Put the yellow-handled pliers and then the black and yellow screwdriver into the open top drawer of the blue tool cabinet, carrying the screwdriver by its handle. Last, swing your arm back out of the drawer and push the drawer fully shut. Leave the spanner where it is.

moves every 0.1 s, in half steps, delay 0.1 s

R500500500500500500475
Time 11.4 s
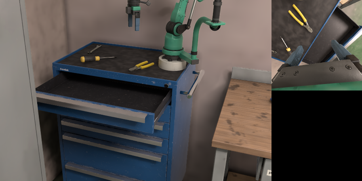C524 R498586625500600500536500407076

R500508502500496498500
R502522506502490496500
R503542514506482492500
R505562520509472490500
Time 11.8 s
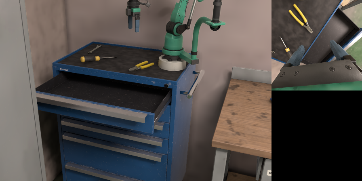C524 R498589626502600501541500409057

R505572524509468488500
R504580526509464486500
R504584528511464487500
R504592532511464487500
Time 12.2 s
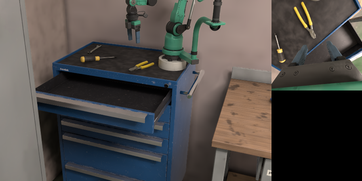C524 R499605631509599509561501421051

R504598534509468486500
R504604534509474488500
R504588530506482494500
R505564524
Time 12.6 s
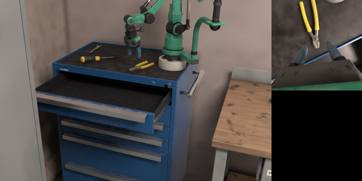C524 R500627638515597518577500437051

R503538514500498498500
hold
R500504500
hold
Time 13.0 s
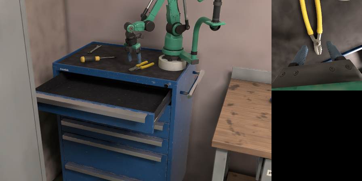C524 R500632640516597519578500437051

R500500500
R500504500498500502500
R498514498496500504500
R496528498494502506500
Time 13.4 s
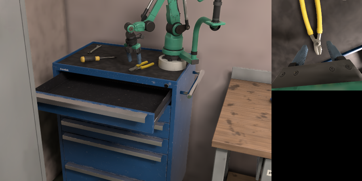C524 R500633640514597517578500437051

R496540498494502508500
R496542498494502506500
R498532500
R500520500
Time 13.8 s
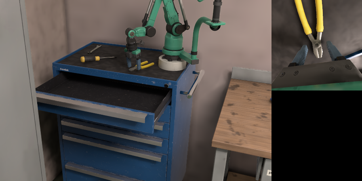C524 R500641640511598513577500436051

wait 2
R500498500500500500460
R500500500500500500460
R500500500500500500460
hold
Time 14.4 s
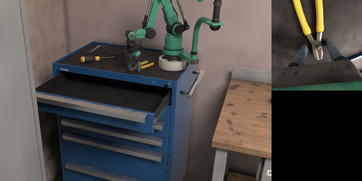C524 R500642640511599513577500436051

hold
R500500500500500500465
hold
R500490500
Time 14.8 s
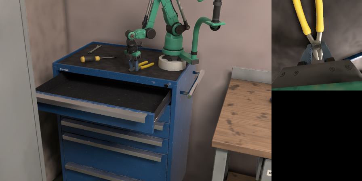C524 R500642640511599513577500436023

R500474500
R500460500
R500456500
R500466502
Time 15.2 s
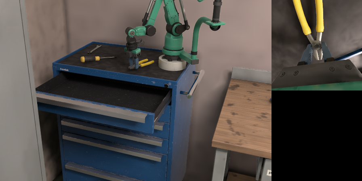C524 R500638640511599513577500436023

hold
R500496500
hold
hold
R500488498
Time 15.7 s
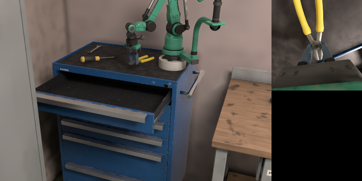C524 R500633640511599513577500436023

R498470494502502498500
R492460469502512498500
R484460437500522500500
R477470411500530500500
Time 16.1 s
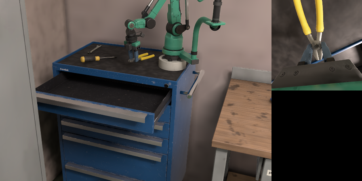C524 R498627635512598513573500432023

R472486394500536500500
R471498388500540500500
R471502386500540500500
R471510388500538500500
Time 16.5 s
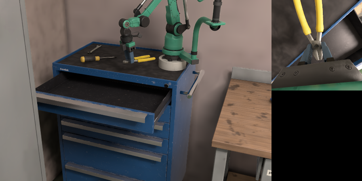C524 R494625617514598510556500417023

R470524390498538500500
R474546402498534500500
R479570419500528500500
R484592439500520500500
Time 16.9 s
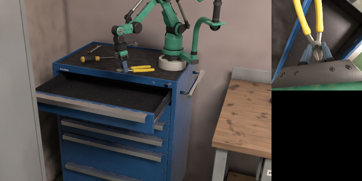C524 R488629595517598506533500405023

R490606461500512500500
R495610482498506500500
R498612494
R500598500
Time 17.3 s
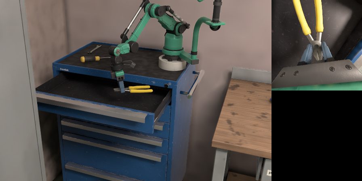C524 R486650585517599504523500403023

R500576502
R500552500
R500532500
R500518500
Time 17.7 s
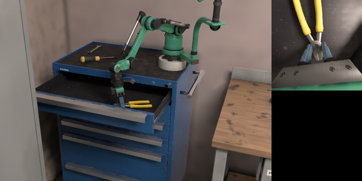C524 R486668585517599504522500403024

hold
hold
R500500500
hold
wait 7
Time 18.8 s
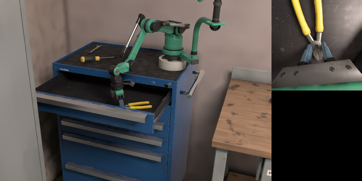C524 R486669585517598504522500403023

R500500500500500500537
hold
hold
hold
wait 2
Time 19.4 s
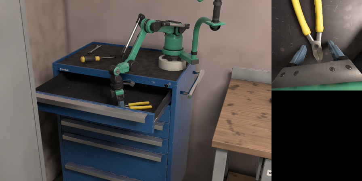C524 R486669585517598504522500403060

R500494500
R500478500
R500454500
R500424502
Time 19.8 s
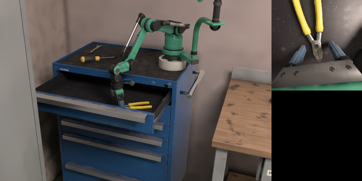C524 R486667585517598504522500403060

R498402508
R491394517
R484394531500498502500
R477402549
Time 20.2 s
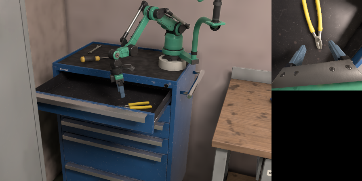C524 R485649587517599504522500403060

R468412566500496504500
R459432580500496506500
R453452591498496506500
R450472599498496506500
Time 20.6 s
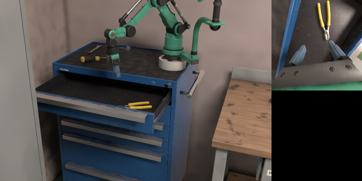C524 R479631600514599503525500403060

R450486601500496506500
R448494605500494506500
R448498603500494506500
R448500603500496506500
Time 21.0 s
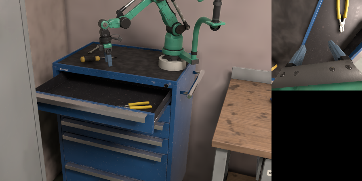C524 R466627623509600502529499404060

R448500603500496506500
R448500603500496506500
R448500603500494506500
R448500603498494506500
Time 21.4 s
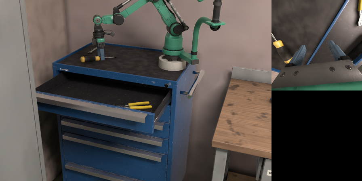C524 R455626645505600501531500405060

R448502603498496506500
R448504599500496506500
R455508587500496506500
R468518564
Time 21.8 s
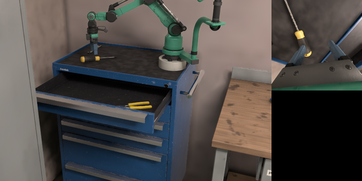C524 R444627666502600500535500406060

R482522539500498502500
R491516516
hold
hold
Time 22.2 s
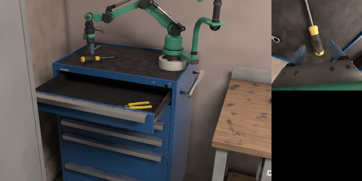C524 R441630673500600500536500407060

hold
hold
R498512500500498500500
R498526500500496500500
R498540500500494500500
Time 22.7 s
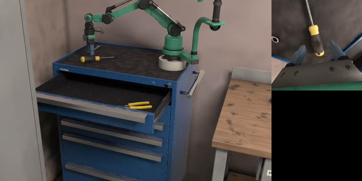C524 R440633673500600500537500407060

R496550498500494500500
R498544500500496500500
R500532500
R500516500
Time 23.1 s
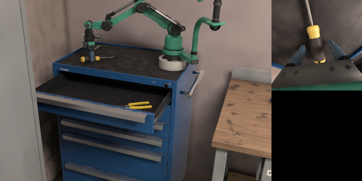C524 R440641673500600500540500408060

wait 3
R500500500500500500460
R500500500500500500460
R500500500500500500460
hold
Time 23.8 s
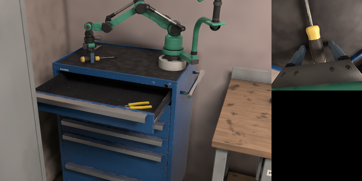C524 R440642673500600500540500408060

R500500500500500500460
R500500500500500500490
R500490500500500500490
R500472500500500500490
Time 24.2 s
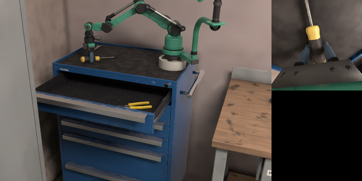C524 R440642673500600500540500408033

R503450486500502500500
R510432463500506500500
R518440435500512500500
R526464407500516500500
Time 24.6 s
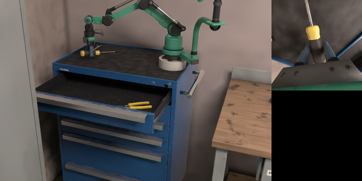C524 R441631668500600500537500407033

R528490393500518500500
R529498387500520500500
R529500387500520500500
R529500387500520498500
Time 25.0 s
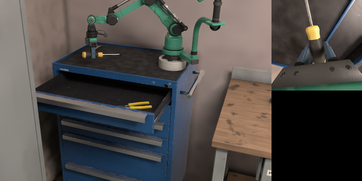C524 R447628646500600500524501403033

R531502388498520498500
R531506388498520500500
R526522395500518500500
R524546403500516500500
